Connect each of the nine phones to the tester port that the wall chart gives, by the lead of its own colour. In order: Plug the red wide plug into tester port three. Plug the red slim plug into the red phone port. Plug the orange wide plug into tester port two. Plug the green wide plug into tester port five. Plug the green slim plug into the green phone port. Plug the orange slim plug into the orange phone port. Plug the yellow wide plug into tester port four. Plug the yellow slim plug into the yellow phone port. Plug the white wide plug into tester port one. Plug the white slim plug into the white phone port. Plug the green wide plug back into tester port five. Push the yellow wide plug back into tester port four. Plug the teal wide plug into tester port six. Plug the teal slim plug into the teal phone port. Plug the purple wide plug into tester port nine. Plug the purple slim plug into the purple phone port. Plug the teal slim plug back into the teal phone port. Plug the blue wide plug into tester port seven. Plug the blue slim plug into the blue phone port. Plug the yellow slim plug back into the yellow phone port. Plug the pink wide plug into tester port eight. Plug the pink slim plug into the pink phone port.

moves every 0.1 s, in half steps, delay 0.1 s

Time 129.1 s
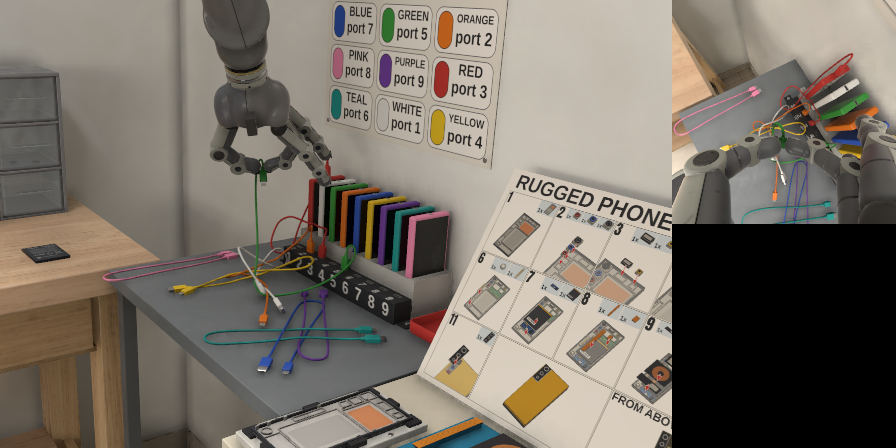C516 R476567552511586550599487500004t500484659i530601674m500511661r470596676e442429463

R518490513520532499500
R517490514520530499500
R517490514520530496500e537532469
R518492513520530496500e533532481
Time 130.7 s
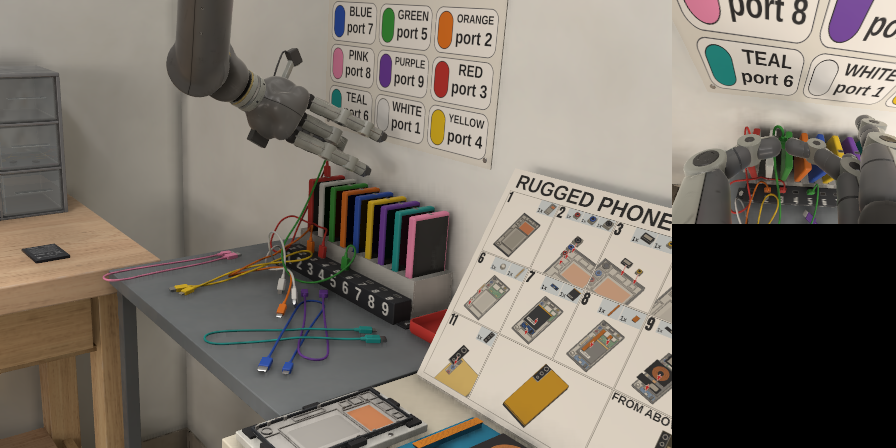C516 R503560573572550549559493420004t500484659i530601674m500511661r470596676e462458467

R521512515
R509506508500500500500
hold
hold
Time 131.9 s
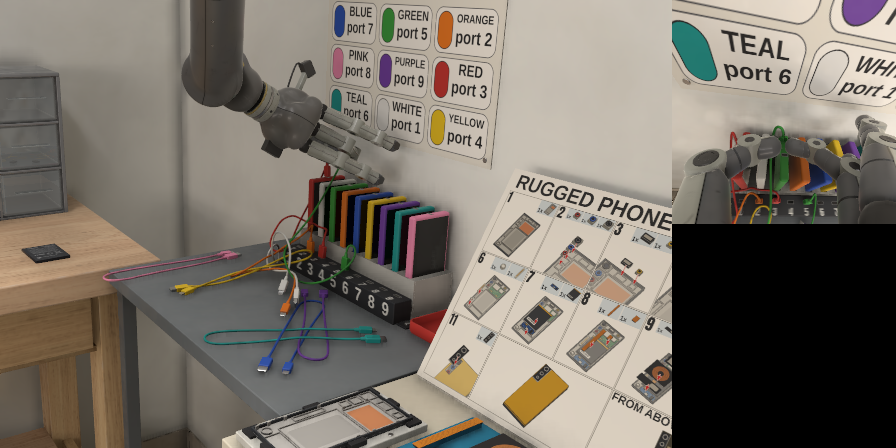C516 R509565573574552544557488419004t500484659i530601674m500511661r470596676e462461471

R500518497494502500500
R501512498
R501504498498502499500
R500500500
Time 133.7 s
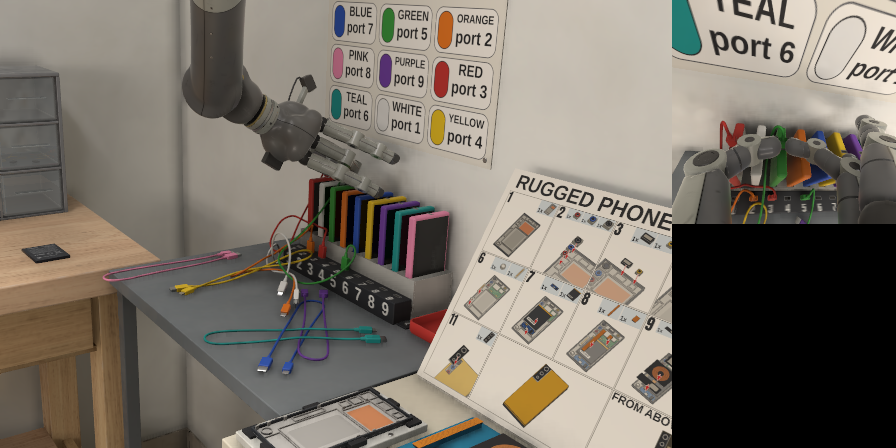C516 R509571573575553539555484418004t500484659i530601674m500512661r470596676e461465475

R501510498
R501512498
R501514498
R501516498
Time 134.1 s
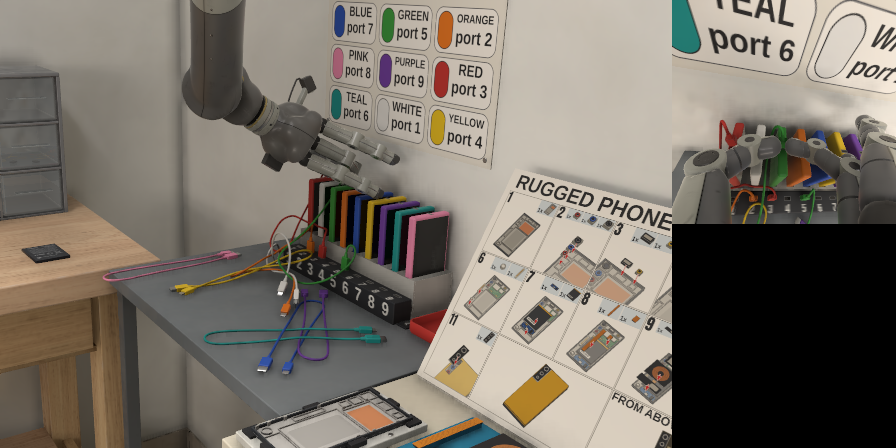C516 R509571573575553540555484418004t500484659i530601674m500511661r470594676e461465475

R501518498
hold
hold
R503518500500498503500e509514492
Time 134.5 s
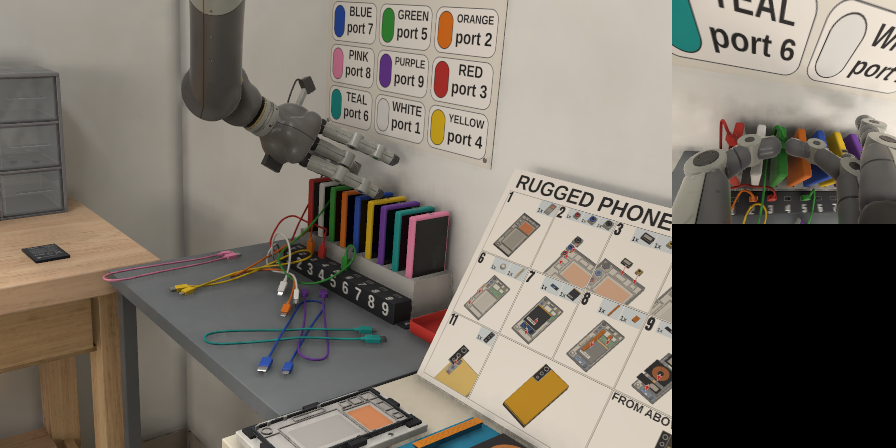C516 R509571573575553540555484418004t500484659i530601674m500511661r470595676e461466476

R504520498500494503500
R503520497499492502500
R503522497499494502500
hold
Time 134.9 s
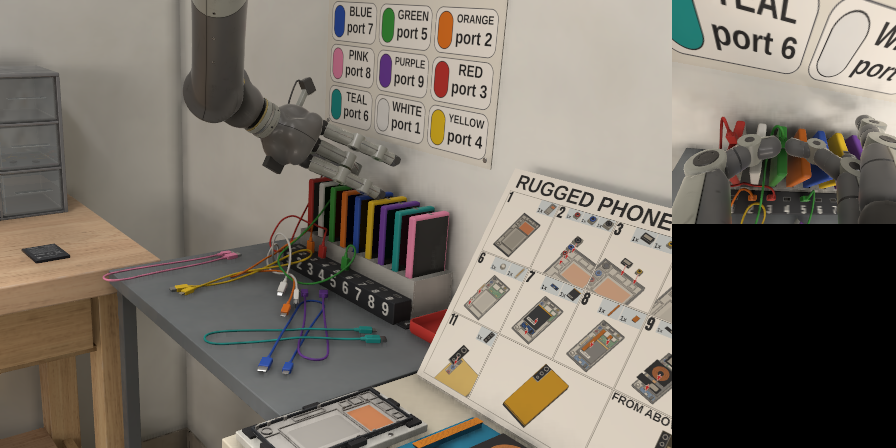C516 R509572573574553542558484420004t500484659i530601674m500511661r470595676e462466474

hold
hold
R503516500t500509494m500486492
R502514501t500500501m500499500r500499500
Rt500498500m500501500r500499500
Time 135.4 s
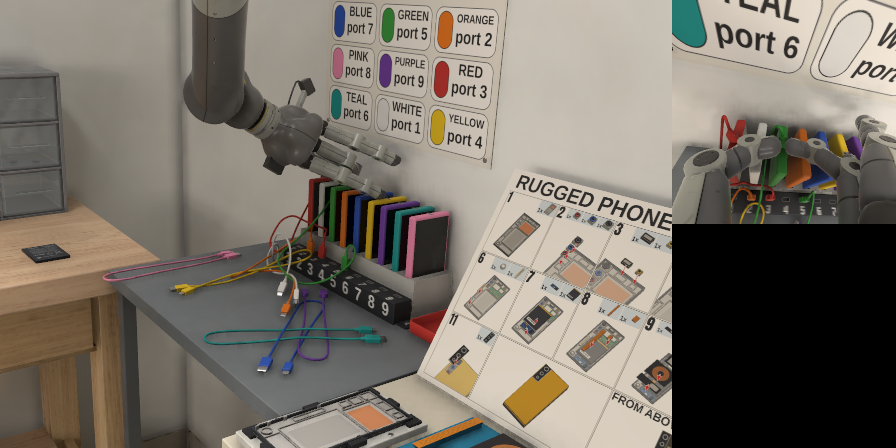C516 R509572573573553543559483421004t500484659i530601674m500511661r470596676e462466473

Rt500497500m500503500r500499500
Rt500495500m500504500
R501506498t500495500i500507496m500507500r500504498
R501496498503500505500t500497499i500513491r500514493
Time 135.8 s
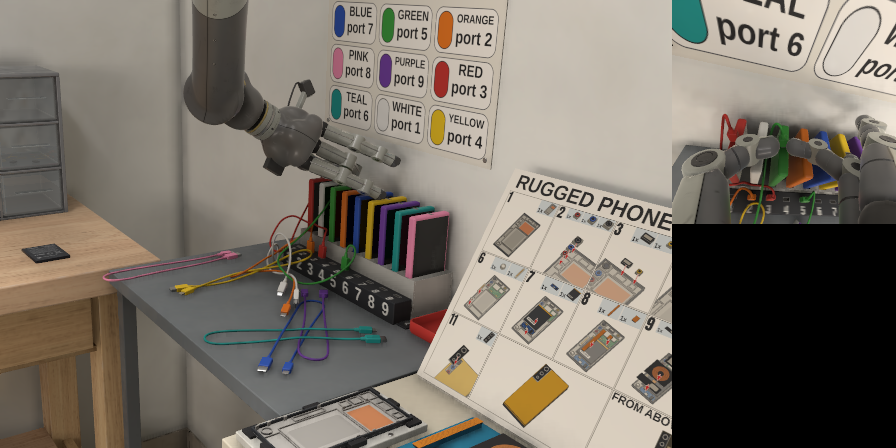C516 R509573573573553542559482421009t500482659i530601674m500514661r470598674e462466474

R504486498t500499499i500518488m500503500r500518490
R508482499503504508500i500516488r500523484
R509484502502506513500i500511491m500500499
R512492505501506514500r500509493
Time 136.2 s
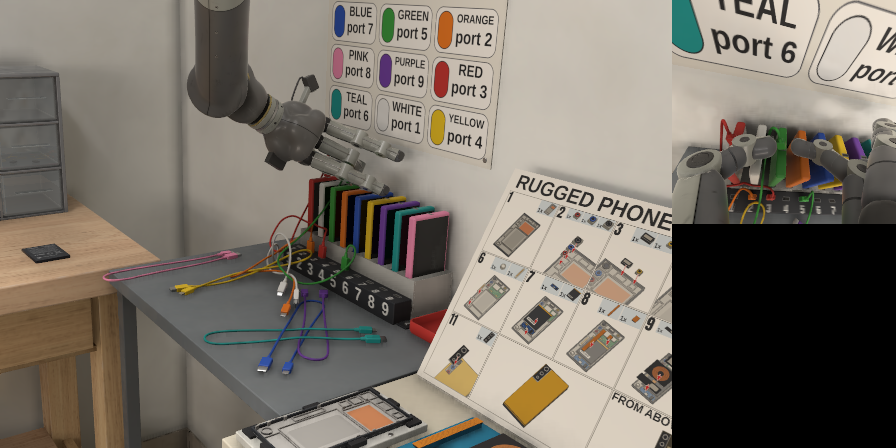C516 R510570573572555542558485420016t500479658i530619662m500519661r470616664e462464473

R516496506500506513500i500505496
hold
R503500503i500505496
Rt500501499
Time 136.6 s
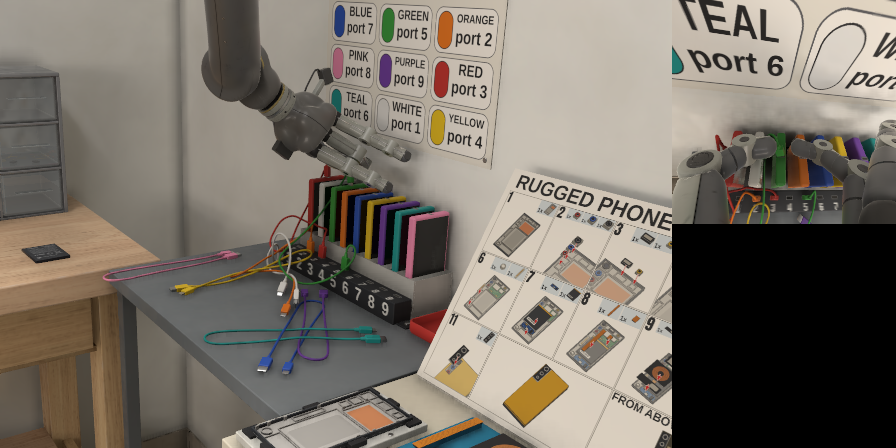C516 R512569574569561539556490418016t500479658i530623659m500518660r470625657e461462472

R500500500
hold
Rt500501500i500502498
hold
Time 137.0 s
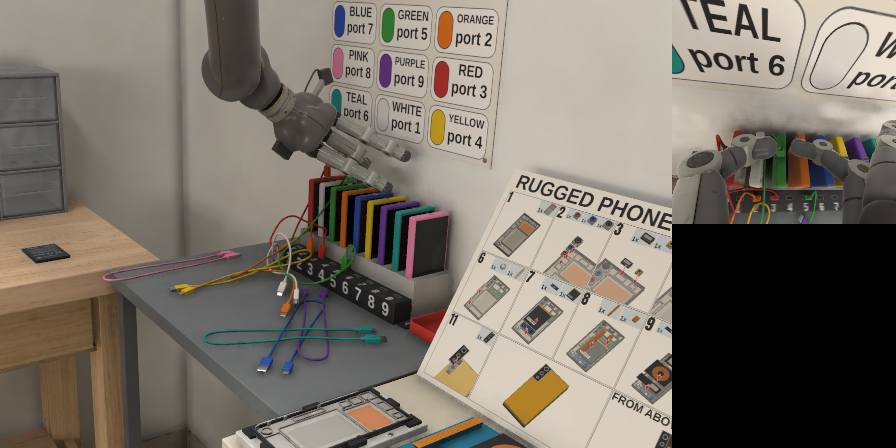C516 R512570574569561540556490418016t500479658i530623659m500518660r470625657e461462473

R502500501t500505500i500502498m500495500
R502500504
R502502504
Rt500501500i500502498m500498499
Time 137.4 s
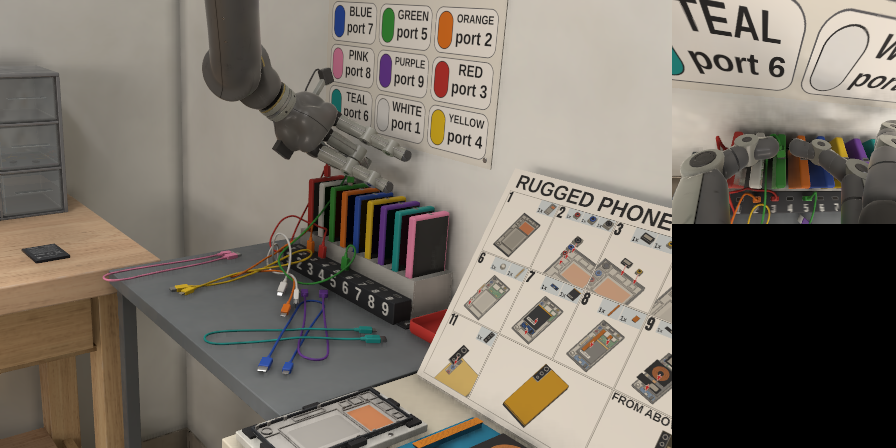C516 R512569574569561540556490418009t500483658i530622659m500515660r470625657e461462473

R503502500t500504498i500499500m500492496r500497503
R501504498t500500499i500502498m500498499r500499500
R500508500t500504498i500501499m500493497r500497502
R498508499t500500501i500505495m500500501r500502498
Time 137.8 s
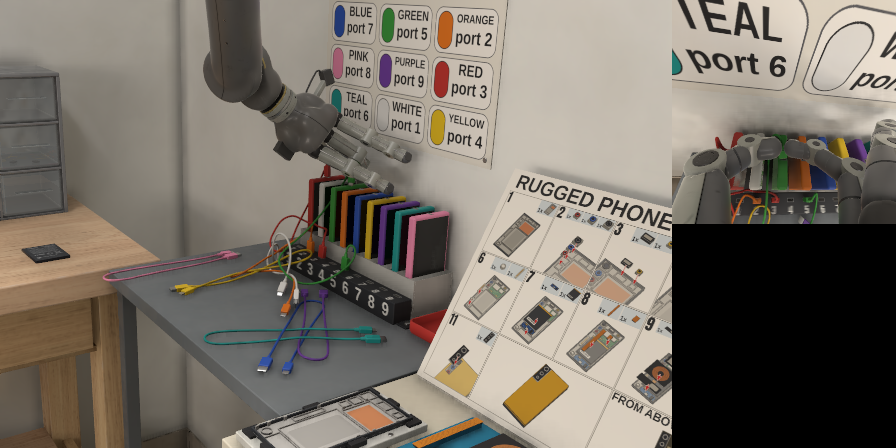C516 R513570575569561540556490418001t500485657i530619662m500510658r470623659e461463473

R498508496t500502499i500501499m500497499r500496504
R498512493t500503499i500496503m500496499r500492506
R498514493i500494505m500497499r500492506
R497516492500502503500t500502500i500495504m500498500r500492506
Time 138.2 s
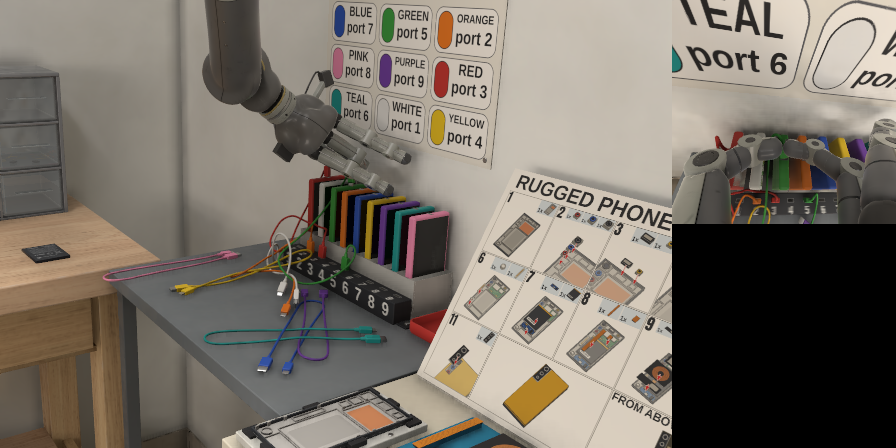C516 R513570575569561540556490418000t500486656i530617664m500509658r470620662e461463473

R497520492t500501500m500499500r500492505
R497524492i500501499m500500501r500492505
Rt500500501i500503497r500496503
Ri500505496m500501501r500502499
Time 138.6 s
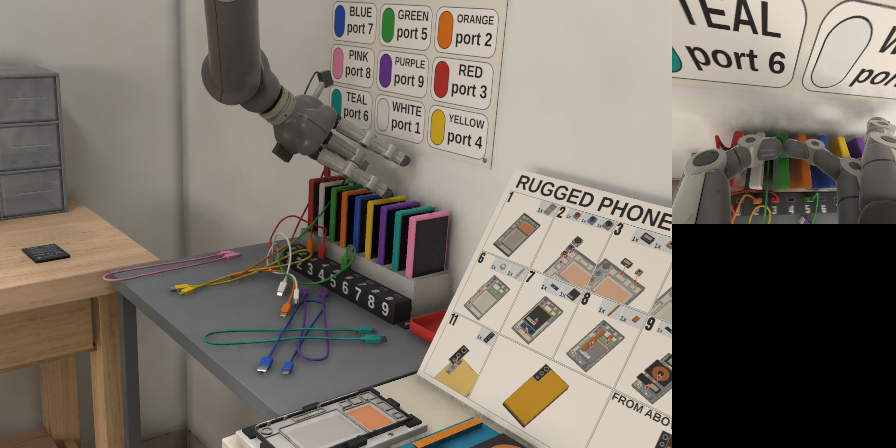C516 R512570574569560540556491418000t500486656i530612668m500509658r470609669e461463473

Ri500507494r500505497
Ri500509493r500506496
Rr500506496
Ri500507494r500505496
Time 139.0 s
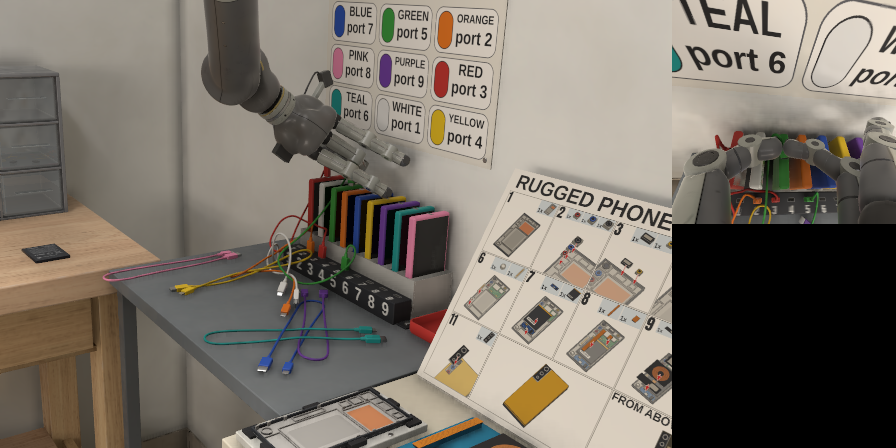C516 R512570574569560540556490418000t500486657i530613667m500509658r470612667e461463473

R498526490
R496528489
R496530486
hold
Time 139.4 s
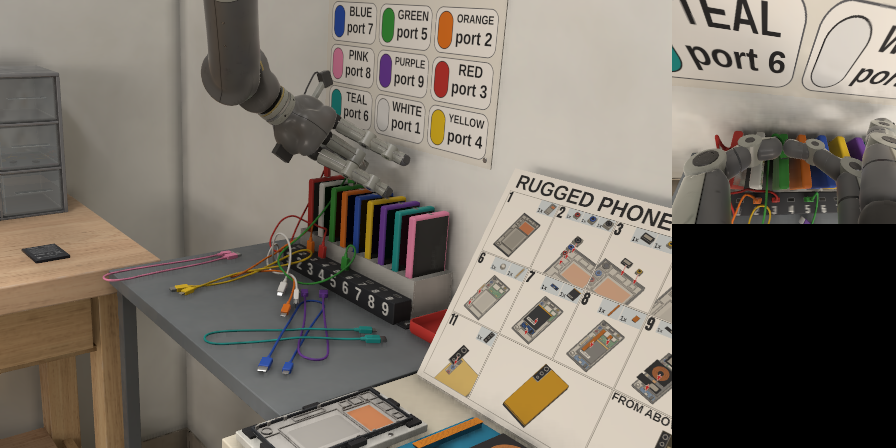C516 R512570574569560540556491418000t500486657i530615665m500509658r470617663e461463473

R498530487i500505496m500500501r500498501
Rt500501501i500503497r500496503
Rt500502501i500501499m500497500r500494504
Rt500502501i500498502m500496499r500493505
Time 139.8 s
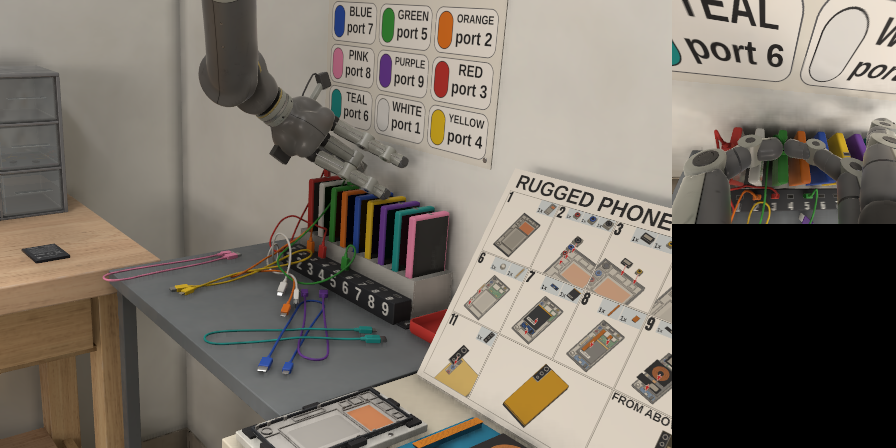C516 R512571573569560540556491418000t500486655i530615665m500510658r470615664e462463473

Ri500498502r500492505
R501528496i500498501r500492505
Rt500501501m500496499r500492505
R501530496r500493504
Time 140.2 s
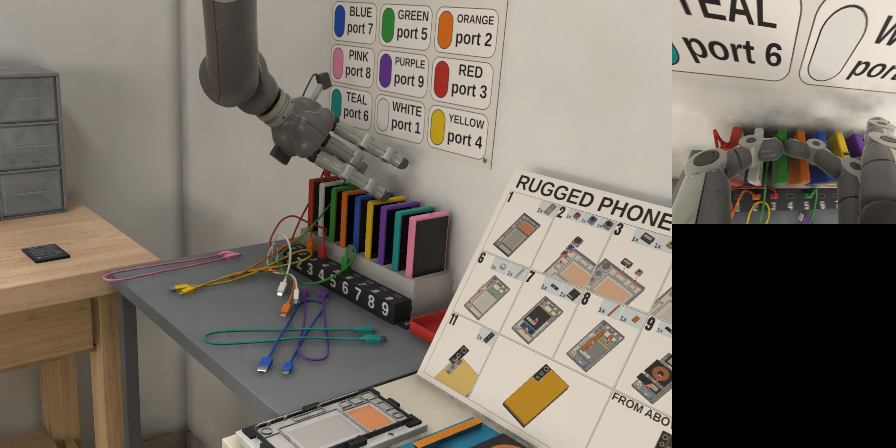C516 R512571573569560540556491418000t500487655i530610669m500510659r470607670e462463473

Rm500497499
Rt500500502i500505496r500496502
Ri500506496
R501528498i500509494r500498501
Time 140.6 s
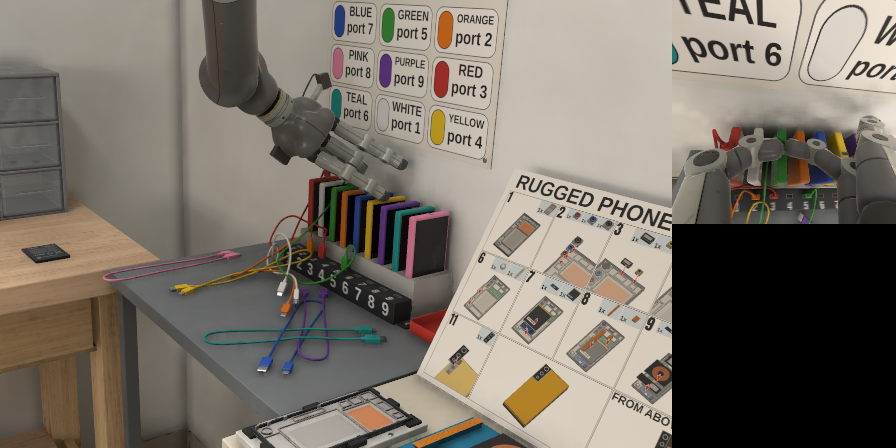C516 R512571573569560540556490417000t500487655i530605672m500511659r470604672e462463473

R501516498t500499502i500509494m500499500r500503498
R502506501t500496503m500503501r500512493e505504494
R502504501t500494503i500510492m500506501r500518488e505504494
Rt500494503i500507494m500506501r500516488
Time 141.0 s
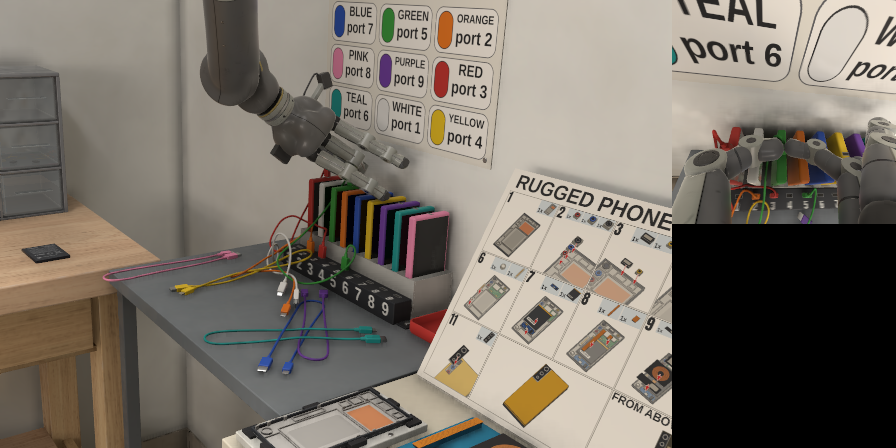C516 R512571573569561539556490417001t500487655i530613667m500511659r470608669e462463472

Rt500494504r500509492
R497504500t500495503i500505496
R485494493497498503500t500495503i500504496r500505496
R472480484495496506500t500495503i500505496
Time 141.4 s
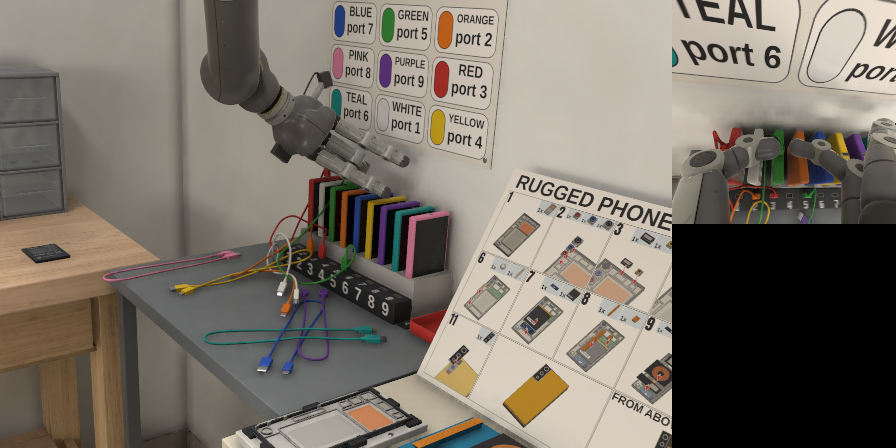C516 R512571573569561539556491417010t500483657i530617664m500517660r470621661e462463472

R463460476490492515500t500497502i500505496r500504496
R456454468482490524500t500501500r500501499e473424467
R456474457474486530500t500502499i500505496e476436466
R456500447471484533500e486458467
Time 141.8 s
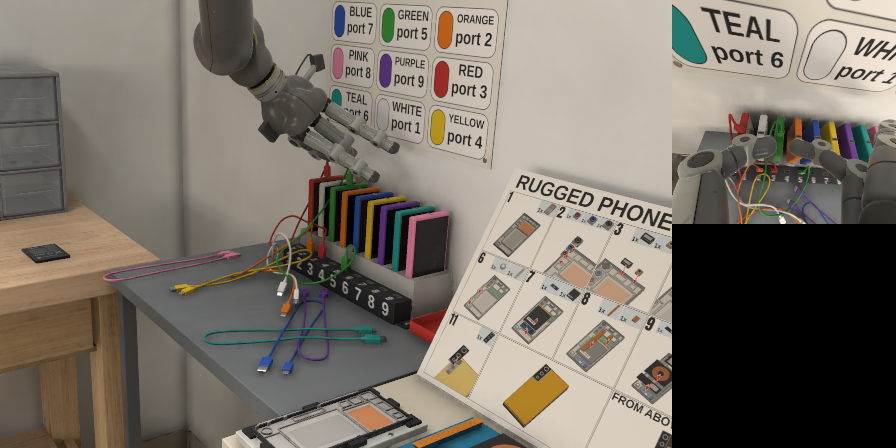C516 R504564567559571537561490421014t500479659i530621660m500517660r470625657e458450467

R460522442471484533500e503484466
R463544436469484534500e523514467
R466558432466482534500e536540470
R469564431464482532500e538554477
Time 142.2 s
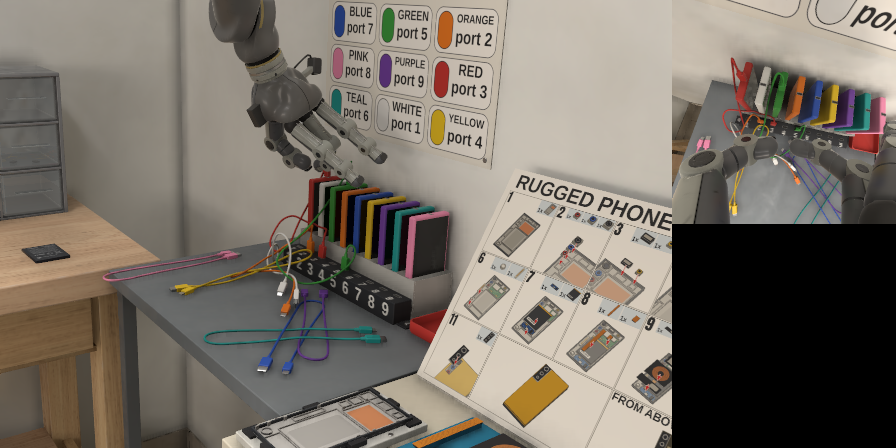C516 R494568554537590525572490432013t500481658i530624657m500517660r470625657e458446459

R475568434464482530500
R479572435462484528500
R487576439461484527500
R494580442459482526500
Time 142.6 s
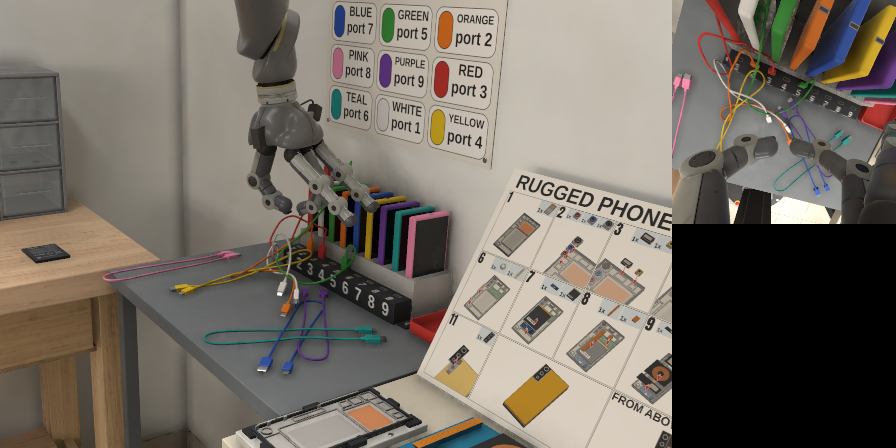C516 R488583539514599503583490445013t500481658i530624657m500517660r470625657e466458457

R502580449462484523500
R505576460466486518500
R505566475475490510500
R502552491488496505500
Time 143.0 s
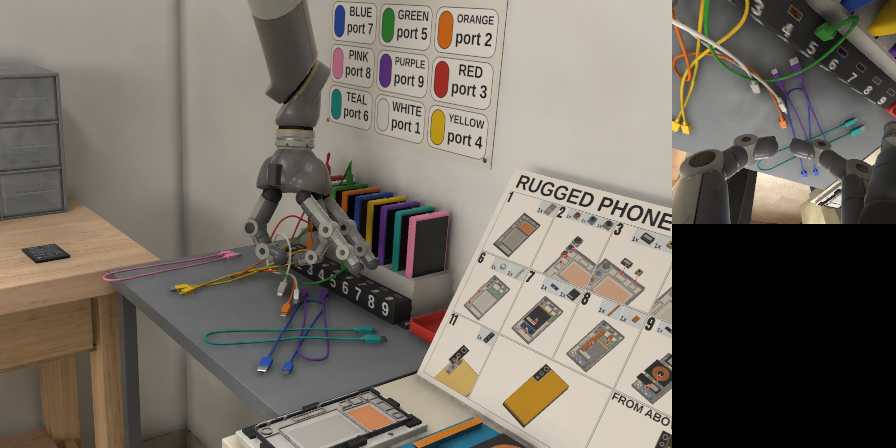C516 R488600527498597476590492458013t500481658i530624657m500517660r470625657e469476465

R500532497493498502500
hold
hold
R500500500
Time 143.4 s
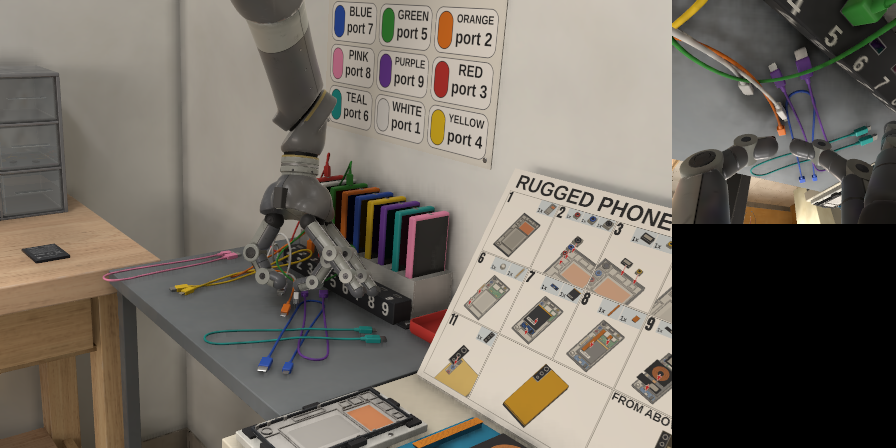C516 R488608525496595469592491461013t500481658i530624657m500517660r470625657e469484470

hold
R498504499504498495500
R496508499509494489500
R497510497513492485500
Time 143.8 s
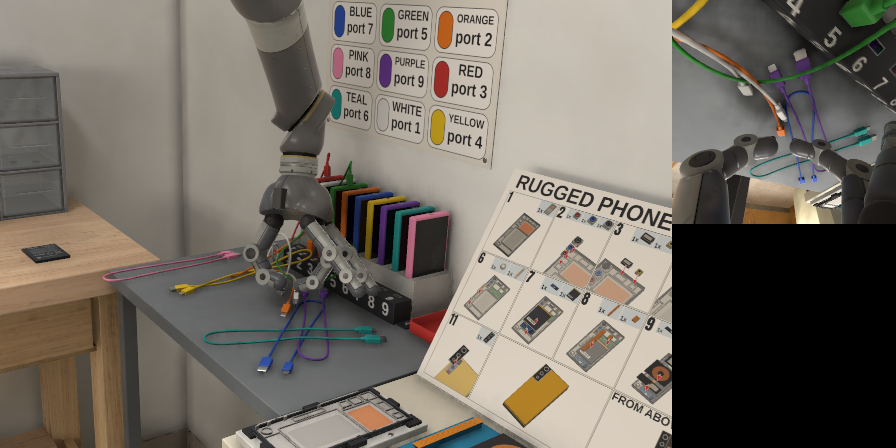C516 R488608526497595470592490461013t500481658i530624657m500517660r470625657e469483470

R497512497516492482500e505476475
R494514498513492485500
R496512499509494492500
R497514500505498497500
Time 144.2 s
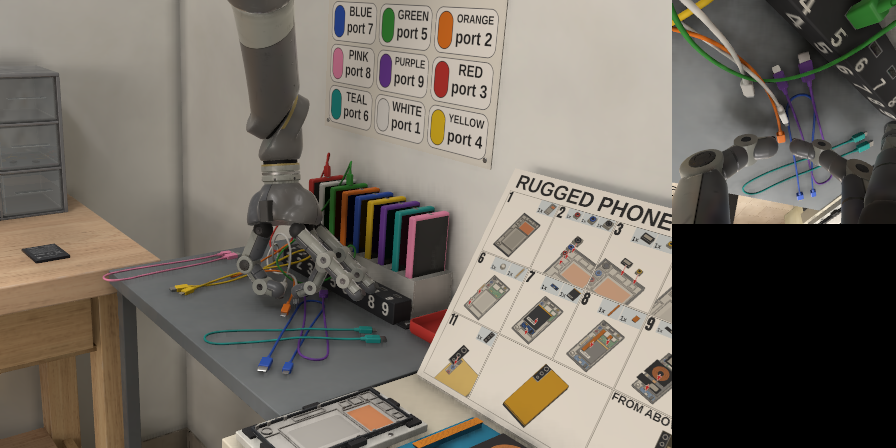C516 R488611525511597480592483466013t500481658i530624657m500517660r470625657e469479466

R500518500
R501514498
hold
R500500500
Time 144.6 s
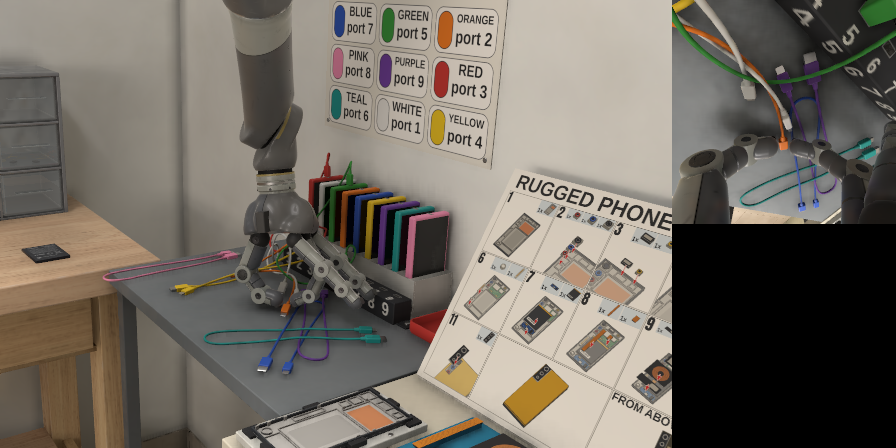C516 R488614525512598482592482466013t500481658i530624657m500517660r470625657e470480465

hold
Rt500502500m500498500
Rt500505500m500495500
hold
Rt500505500m500495500
R500498500t500500499m500499499
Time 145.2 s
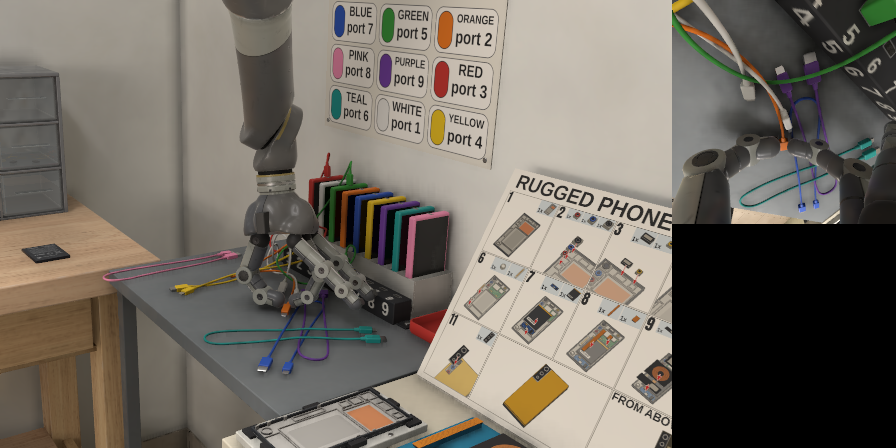C516 R488615525512598482592482466006t500484658i530624657m500514660r470625657e470480465

Rt500503497i500497503m500492495r500496503
Rt500507494i500493506m500486491r500493506
Rt500510494i500493506m500483490r500493506
Ri500492506m500484490r500492506
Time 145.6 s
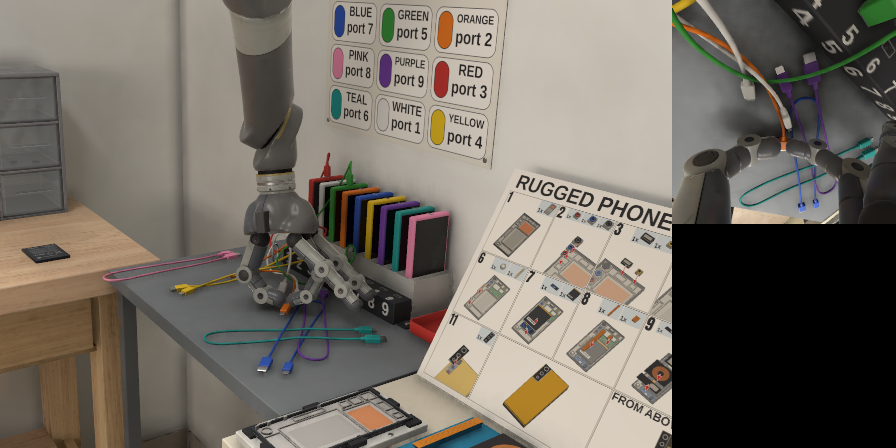C516 R488614525512598482592482466004t500484658i530622660m500512659r470621660e470480465

Rt500511493i500492506m500483490r500492506
Ri500492506r500492506
Ri500492505r500492505
Rt500512493i500492505r500492505
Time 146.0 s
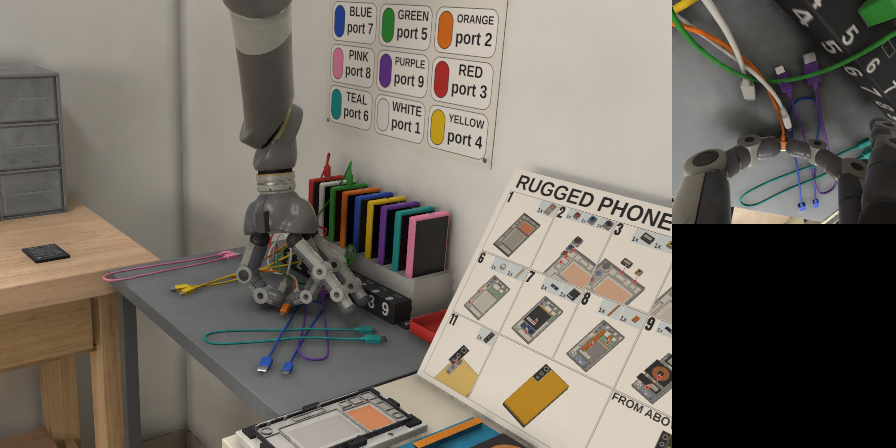C516 R488614525512598482592482466004t500484658i530612667m500512659r470612667e470480465

R500492500i500494504r500492505
R500480500i500493504r500492505
R500472500
R498472499i500498501
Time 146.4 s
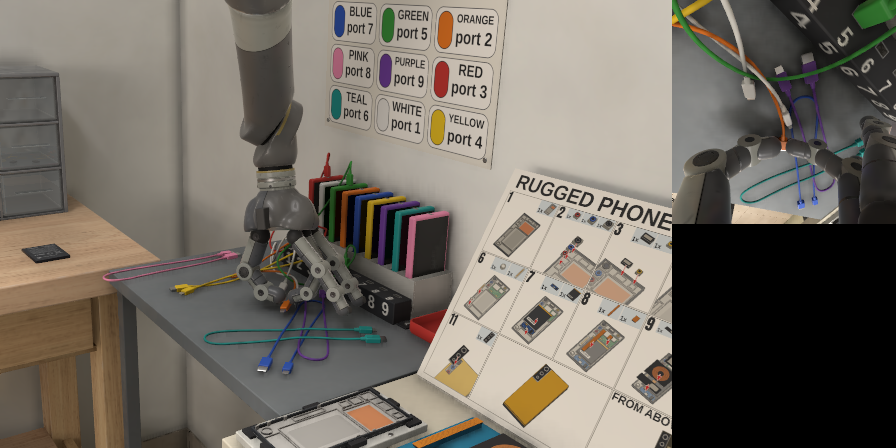C516 R488612525512598482592482466004t500485658i530604673m500512660r470602673e470478465

R498480499i500498501r500499500
hold
hold
Ri500498500r500497501
